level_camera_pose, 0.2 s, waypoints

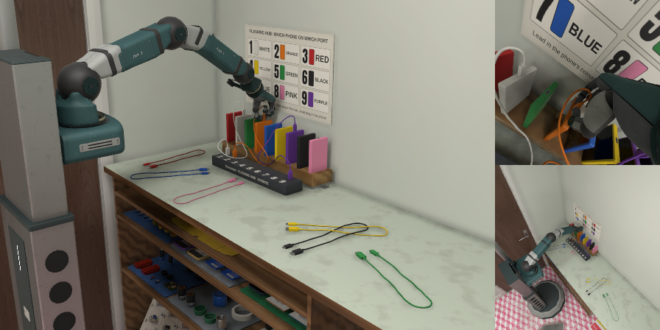R 55 563 2209, -4 99 15, 80 -6 60, 2, tips 17 35 106, 19 58 108, 7 45 63. Base. Camera 732, 0 32 95, 100 1 0
R514641802496599515580494560002t500500500i500500500m500500500 B500500500

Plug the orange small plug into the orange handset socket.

R514641802495599514579495561000t500508496i500492496m500498501
